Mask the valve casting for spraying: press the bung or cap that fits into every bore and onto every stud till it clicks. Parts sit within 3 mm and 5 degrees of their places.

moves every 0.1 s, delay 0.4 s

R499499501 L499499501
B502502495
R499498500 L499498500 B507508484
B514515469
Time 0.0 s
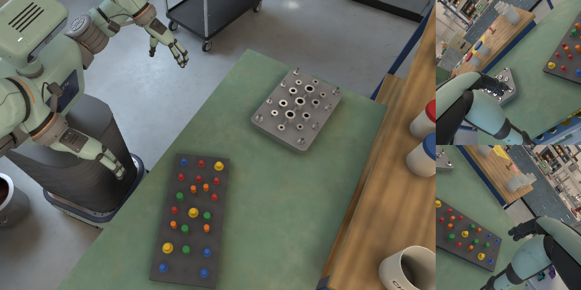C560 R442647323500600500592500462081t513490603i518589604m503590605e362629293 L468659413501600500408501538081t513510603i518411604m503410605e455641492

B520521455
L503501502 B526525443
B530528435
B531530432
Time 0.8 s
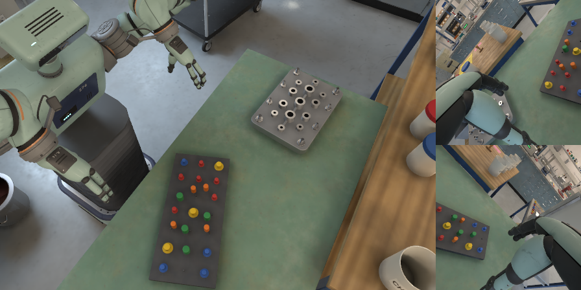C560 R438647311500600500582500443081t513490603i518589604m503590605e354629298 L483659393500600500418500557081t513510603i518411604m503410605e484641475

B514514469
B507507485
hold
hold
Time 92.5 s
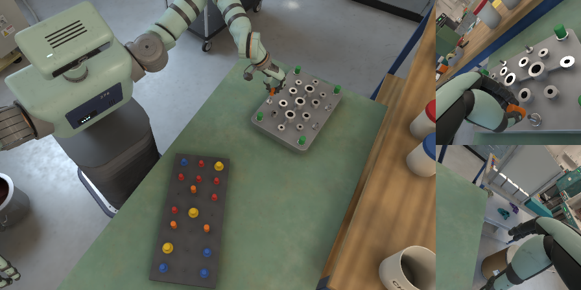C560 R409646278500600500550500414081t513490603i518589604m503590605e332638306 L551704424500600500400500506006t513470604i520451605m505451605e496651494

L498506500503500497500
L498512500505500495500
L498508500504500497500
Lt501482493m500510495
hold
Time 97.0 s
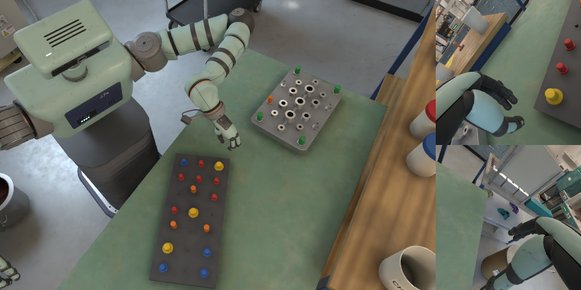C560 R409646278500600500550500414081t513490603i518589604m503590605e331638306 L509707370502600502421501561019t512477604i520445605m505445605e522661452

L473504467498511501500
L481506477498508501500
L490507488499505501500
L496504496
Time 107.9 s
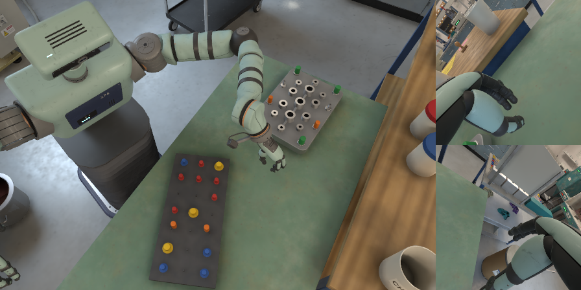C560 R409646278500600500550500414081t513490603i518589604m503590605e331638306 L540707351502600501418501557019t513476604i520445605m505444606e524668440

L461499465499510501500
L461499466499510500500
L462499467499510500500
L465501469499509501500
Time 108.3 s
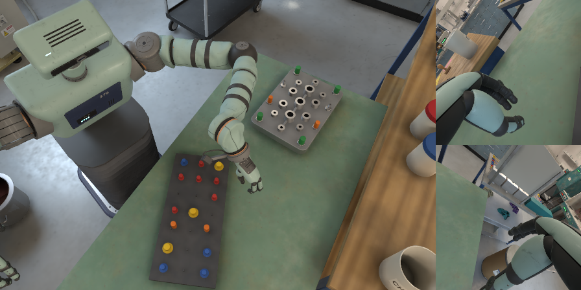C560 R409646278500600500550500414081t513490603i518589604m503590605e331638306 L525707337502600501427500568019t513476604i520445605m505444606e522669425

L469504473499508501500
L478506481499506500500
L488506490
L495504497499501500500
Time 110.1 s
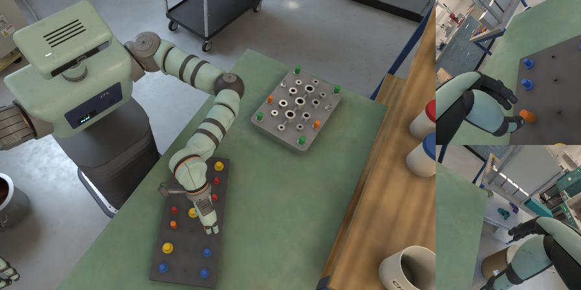C560 R408646278500600500550500414081t513490603i518589604m503590605e331638306 L496711310500600500447500585019t513476604i520445605m505444606e512673400

L499508502t500496501i500504501m500506500
L500504502
L500501501t500496500i500505500m500505500
L500500501t500495500i500507500m500505500
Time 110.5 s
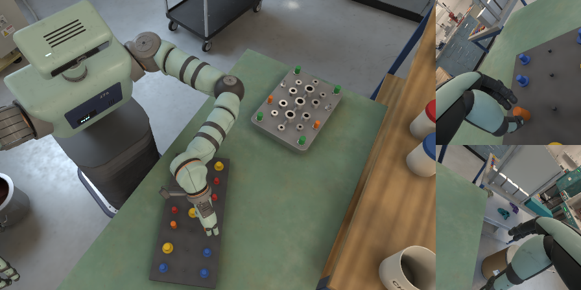C560 R408646278500600500550500414081t513490603i518589604m503590605e331638306 L496716310500600500447500585019t513476604i520445605m505444606e512676400

Lt500499500i500507500m500506500
Lt500494499i499504499m500502499
Lt501485495i498506497m500504497
Lt503477491i497509495m499507495
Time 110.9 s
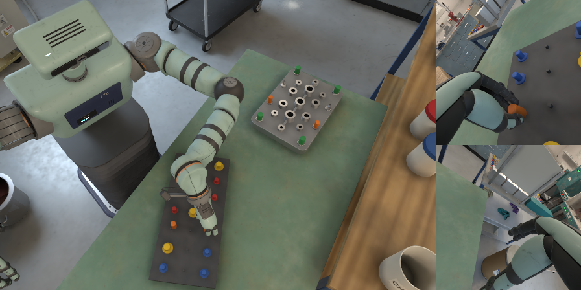C560 R408646278500600500550500414081t513490603i518589604m503590605e331638306 L496718310500600500447500585011t513473605i520449606m505450606e512678400

L500497502t503477490i498510495
L500489502i497514494m499509496
L500480503t503481492i497516494
L505470511500497500500
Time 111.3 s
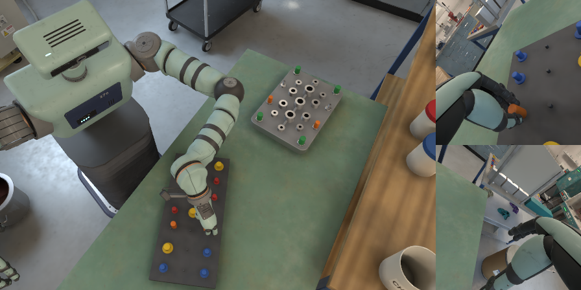C560 R408646278500600500550500414081t513490603i518589604m503590605e331638306 L496719310500600500447500585007t512471605i520451606m505453605e512678400

L511465522500493501500t504482493i496517493m501506497
L517473535500490501500i495518492m501501500
L523485545501489500500
L526493548501489500500t506485494i494518493m500498501
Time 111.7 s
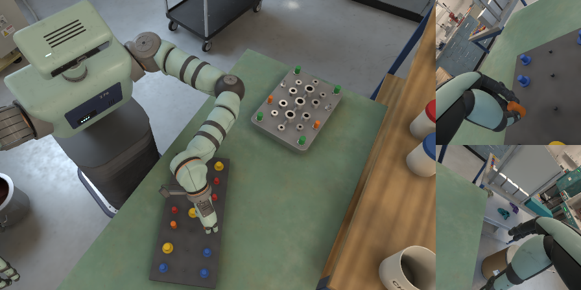C560 R408646278500600500550500414081t513490603i518589604m503590605e331638306 L496713311500600500446500584002t512467603i522449606m504457603e512675400

L526497549501488500500
L525499549501488500500t509486494m500499500
L525499549501488500500i496518493m500499501
L525499549501488500500
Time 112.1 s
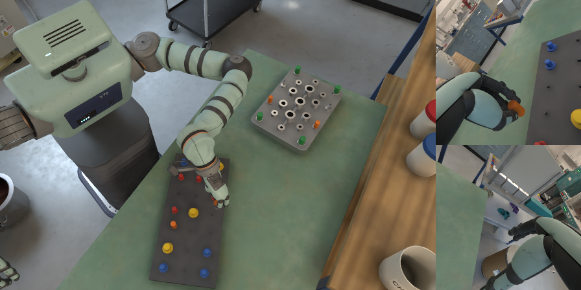C560 R408646278500600500550500414081t513490603i518589604m503590605e331638306 L503704324500600499436501577000t510465603i523449606m505460602e518668412

L526499550501489500500m501497502
L526499550501489500500
L525499549501488501500
L525498549501488501500t504485494i498521492m500496503
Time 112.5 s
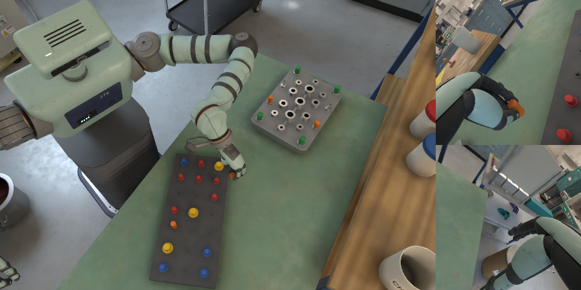C560 R409646278500600500550500414081t513490603i518589604m503590605e331638306 L516703348500600499422501562000t512465603i519446607m504460602e523664431

L525499549501488500500
L525499549501489500500
L525498549501489500500i496523490m500497501
L525498548501488500500
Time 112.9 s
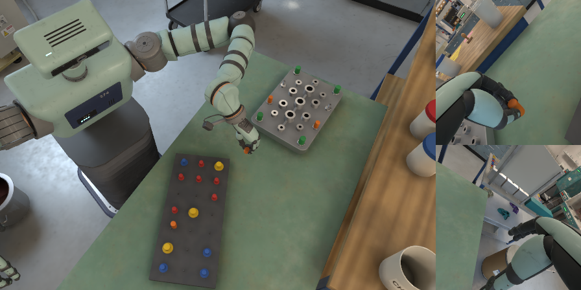C560 R409646278500600500550500414081t513490603i518589604m503590605e331638306 L526703366500600499413500550000t514465603i519445607m505461602e522662452

L525499548501488500500i496522491m500498500
L525499548500489500500i498520492m501497501
L525498548500489499500
L524498549501488499500t505484493i494522490
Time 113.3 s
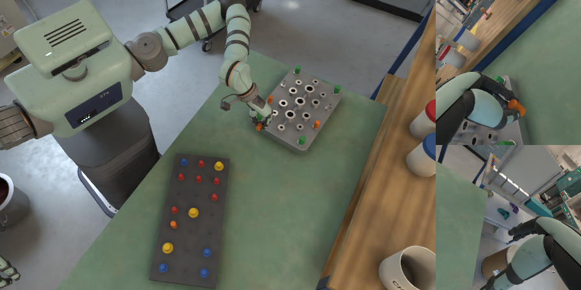C560 R409646279500600500550500414081t513490603i518589604m503590605e331638306 L538703390500600500405500532001t513466603i520447607m505459603e515658472

L524498548501488500500t506486494i492520491m499505497e482497519
L524498547500489500500
L524499547500489500500t510486494i492519491m499506497
L523499545501489500500
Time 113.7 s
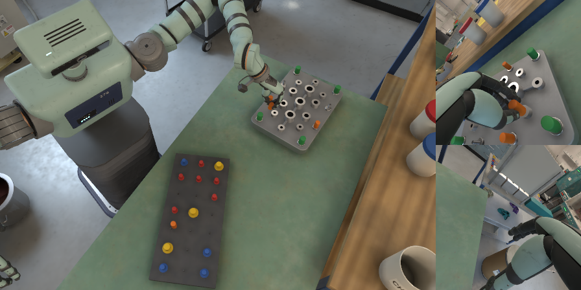C560 R409646278500600500550500414081t513490603i518589604m503590605e331638306 L548704409500600499402500517000t511465603i524449606m505457603e505654486

L520499540501490499500
L514499529501494499500t510484493i498519493m501500500
L509500519500497499500t506482492i501519493m501496501
L504500509500498500500t502481492i501521492m501496502
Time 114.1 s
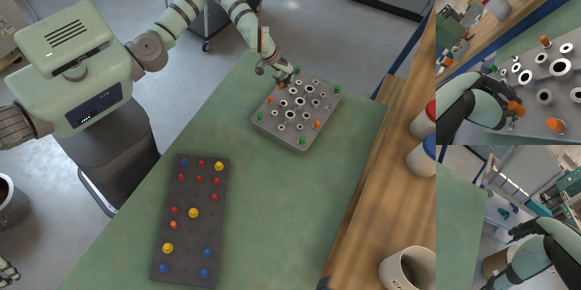C560 R409646278500600500550500414081t513490603i518589604m503590605e331638306 L560704433499600500400499498000t509466603i521449606m504461602e496652494

Lt500489496i500517494
L499498500t499495498i500514495m500496502
L499498500500500499500t500492497i500515495m500498501
Lt501489496i498515495m499500500
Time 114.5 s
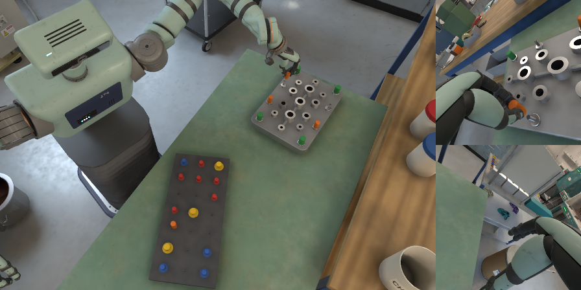C560 R409646279500600500550500414081t513490603i518589604m503590605e331638306 L566704444500600500401500489001t517468604i518447607m505461601e492650497

Lt502486495m500502498
hold
Lm500501499
L498498500
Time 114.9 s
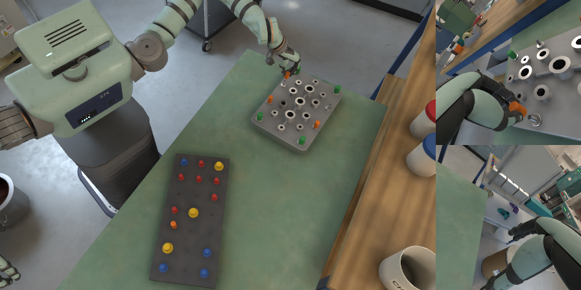C560 R409646278500600500550500414081t513490603i518589604m503590605e331638306 L566704444500600500401500489004t514470604i520449606m505459602e492650497

L498498499
hold
hold
hold
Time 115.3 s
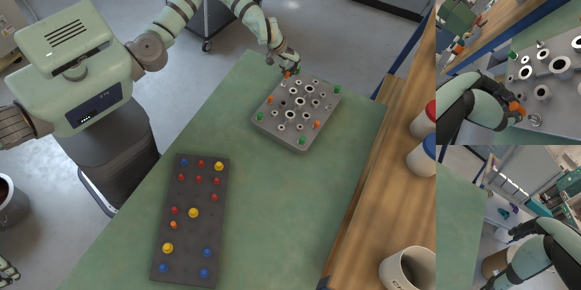C560 R409646279500600500550500414081t513490603i518589604m503590605e331638306 L566704444500600500401500489003t513470604i520449606m505460601e492650497

L498506503494500498500e495503506
L496512505488500495500
L497508504491500496500
Lt504485495i497515494m500502500
L499499500
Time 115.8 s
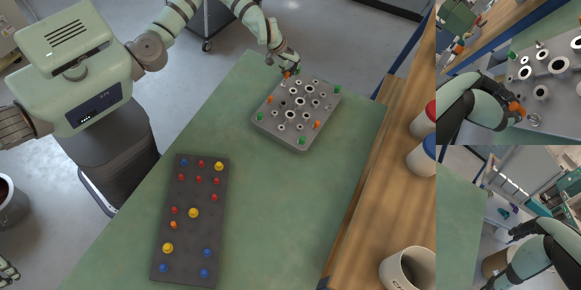C560 R409646279500600500550500414081t513490603i518589604m503590605e331638306 L566704444500600500401500489003t513470604i520449606m505460601e492650497

hold
hold
hold
L499499502
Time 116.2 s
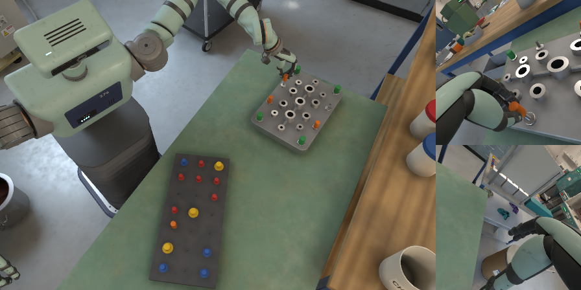C560 R409646279500600500550500414081t513490603i518589604m503590605e331638306 L566708445505599488401504489002t513470604i520450606m505460601e488651500

L499500501
L499501500
L499503500
L499504501
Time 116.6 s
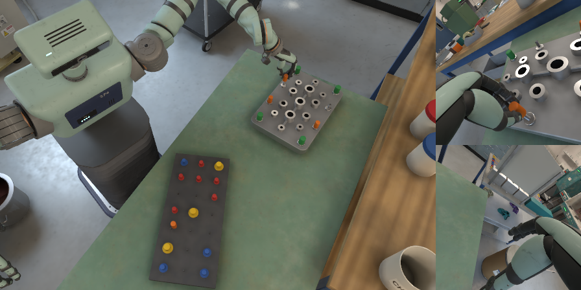C560 R409646279500600500550500414081t513490603i518589604m503590605e331638306 L566708445505599489401503489002t513470604i520450606m505461602e488651500

L499506501
L499509500
L499510500
L499509500
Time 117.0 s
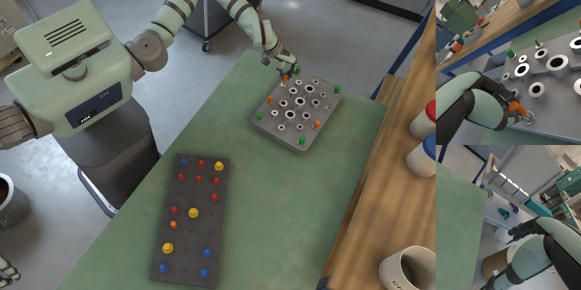C560 R409646278500600500550500414081t513490603i518589604m503590605e331638306 L566710445505599489401503489002t513470604i520450606m505461602e489651500

L499508501
L499508501i497516494m500501499
L499507500t504483494i497517493
Lt504483493i496518492m500502498
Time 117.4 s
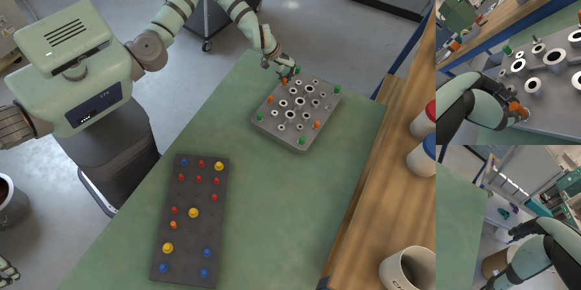C560 R409646279500600500550500414081t513490603i518589604m503590605e331638306 L566714445505599489401503489002t513470604i520450606m505461601e489651499

Lm500501499
hold
Lt503487496i498514495
L499501501t501496499i500505499
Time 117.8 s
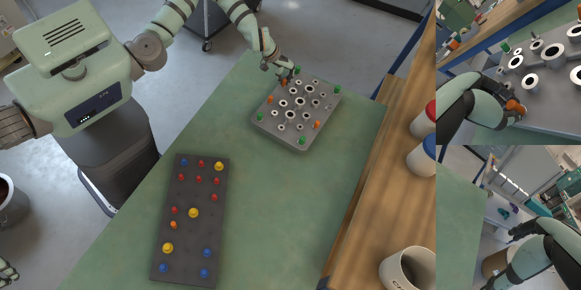C560 R408646278500600500550500414081t513490603i518589604m503590605e331638306 L565716445505599488401504489001t513469604i521449606m505462601e490651499

L499499501t500501500i501500500m500499500
L500498500t500501500i500499500m500498500
L500496500t500502500i500499500
L499488500t500502500i500498500m500497501
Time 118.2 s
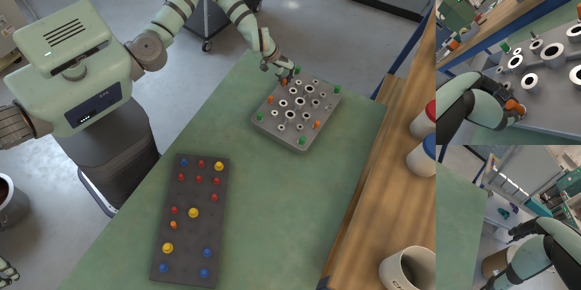C560 R408646278500600500550500414081t513490603i518589604m503590605e332638306 L565716445505599488401504489001t512468604i519449606m505462600e490651499

L497480498t501505500i500495499m501490502
L489477486500504500500t501506500i500497499m501485504
L480478472500508500500t500504500i500499499m501484504e502503500
L473486464501510500500t500502500m500491503
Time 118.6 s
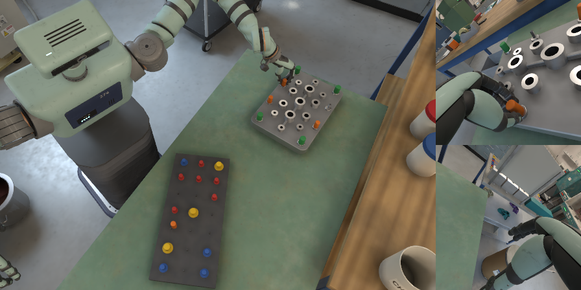C560 R409646279500600500550500414081t513490603i518589604m503590605e332638306 L566716445505599489401503489004t512471604i520447606m505461600e490651499

L470494459501511500500m500497501
L469498457501512500500m500501501
L469499457501512500500
L469499458501512500500i500501500
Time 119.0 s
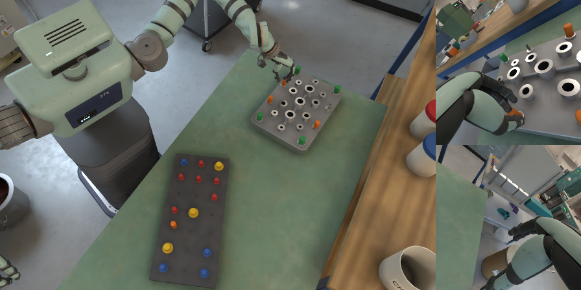C560 R409646279500600500550500414081t513490603i518589604m503590605e331638306 L561707439504599488400504495018t513476604i520444606m506447604e489651500

L469499458501512500500
L468499457500512500500
L468500457500512500500
L469500457501512500500
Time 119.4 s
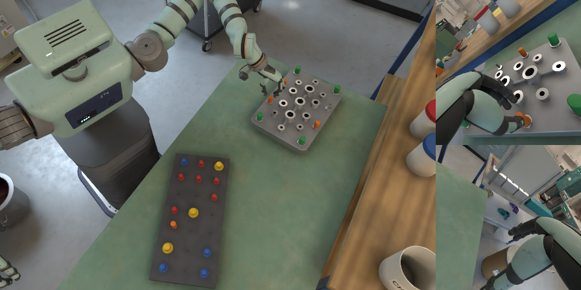C560 R409646278500600500550500414081t513490603i518589604m503590605e331638306 L548706420503599490401504512020t513477604i520444605m506445605e494651496

L469499457501512500500
L468499458501512500500e526509460
L468499458501512500500
L469499457501513500500
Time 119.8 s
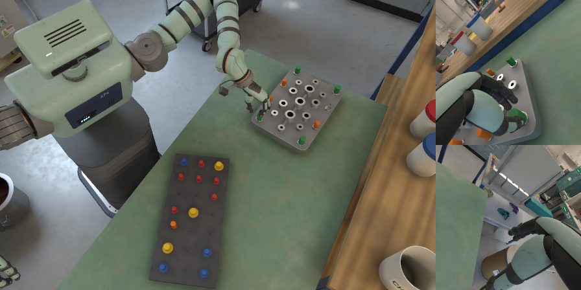C560 R409646278500600500550500414081t513490603i518589604m503590605e331638306 L534707401502600492405505530019t513477604i520445605m506445606e505654486

L469500458501513500500
L468499458500512500500
L469499458500512500500
L469500458501512500500
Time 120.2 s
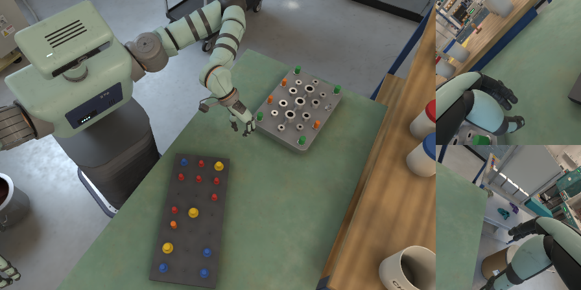C560 R409646278500600500550500414081t513490603i518589604m503590605e332638306 L521707381501600494412504547019t513477604i520445605m506445606e517658469

L469499459501512500500
L468499458500512500500
L469499458500512500500
L469499458500512500500
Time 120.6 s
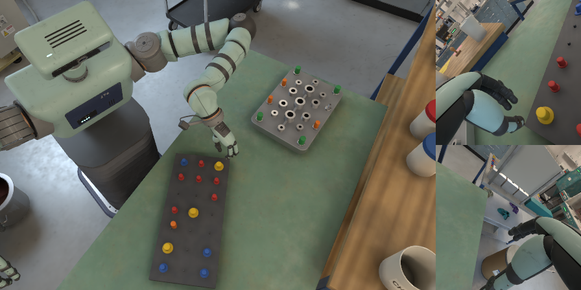C560 R409646278500600500550500414081t513490603i518589604m503590605e331638306 L507707362500600496422503563019t513477604i520445605m506445606e523661446

L469499459500512500500
L470500459500512500500
L471500459500512500500
L472501462500511500500
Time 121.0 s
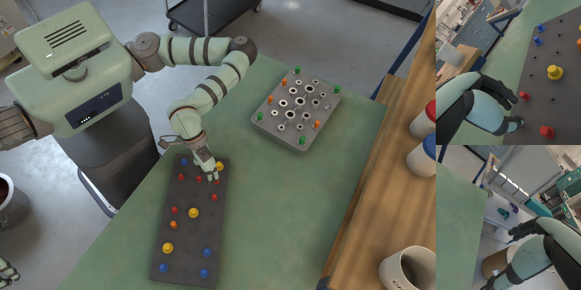C560 R409646278500600500550500414081t513490603i518589604m503590605e331638306 L494707343500600498435501576019t513477604i520445605m506445606e521664424

L476503467499509500500
L484505477499507500500
L491507488499504500500
L497504495
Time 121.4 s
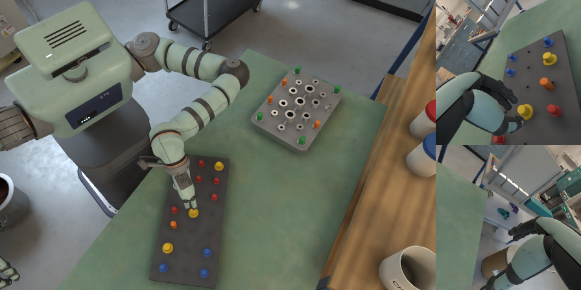C560 R408646278500600500550500414081t513490603i518589604m503590605e331638306 L480708324500600500450500587019t513477604i520445605m506445606e514667404

hold
hold
hold
hold
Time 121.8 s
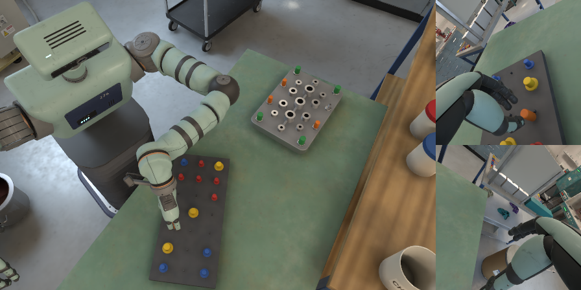C560 R408646278500600500550500414081t513490603i518589604m503590605e331638306 L472711312500600501460499592019t513477604i520445605m506445606e508670394

L500499502
L501499503
hold
hold
hold
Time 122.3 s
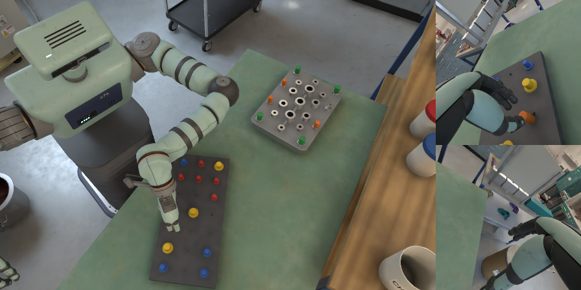C560 R408646278500600500550500414081t513490603i518589604m503590605e331638306 L472711312500600500460500592019t513477604i520445605m506445606e507671394

L500504502
L500511502
L500513502
L500512502t500498500i500503500m500503500
L500508502t500496500i500505500m500506500
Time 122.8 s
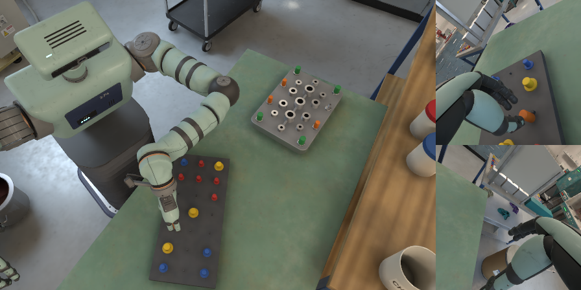C560 R408646278500600500550500414081t513490603i518589604m503590605e331638306 L472711312500600500460500592019t513477604i520445605m506445606e508671394

L500504501t500496500i500505500
L500501501t500496500i500506500m500506500
L500500502t500498500i499506500m500506500
Lt499500500i499503500m500501499
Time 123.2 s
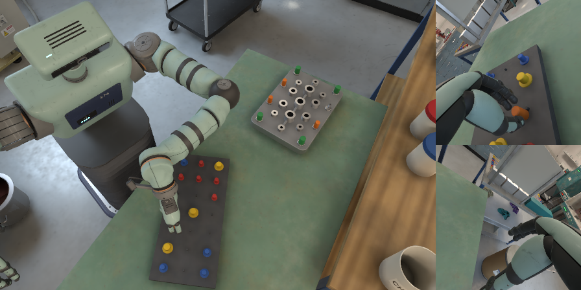C560 R408646278500600500550500414081t513490603i518589604m503590605e331638306 L472716312500600500460500592019t513477604i520445605m506445606e508674394

Lt501492497i499504498m499504497
Lt502483494i498506497m499506496
L500499501t503477491i498509496m499509495
L500497501i498510496
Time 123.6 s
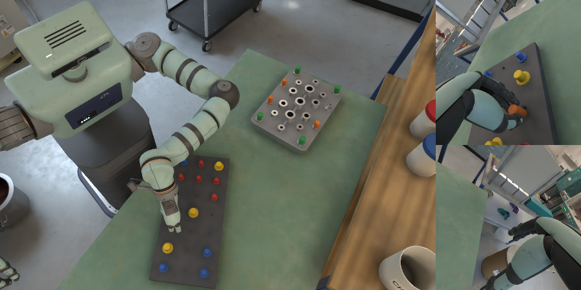C560 R408646278500600500550500414081t513490603i518589604m503590605e331638306 L472718312500600500460500592010t513474605i521450606m506451606e508675394

L500489501t502481493m500509496
L502479503t501485495i498510496m500508497
L510470509500497500500t501488496i498508497m500506497
L520465517500493500500
